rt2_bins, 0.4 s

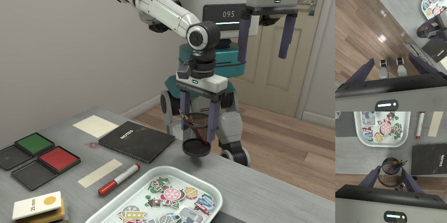R 517 -262 106, 0 0 -100, -86 -50 0, 78. L 439 -35 277, 0 0 -100, 0 -100 0, 128. Camera 1111 -527 501, -85 26 -46, 29 96 0

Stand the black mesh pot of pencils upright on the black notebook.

0 109 110 128 129 128 138 114 128 128 128 128 128 128 0
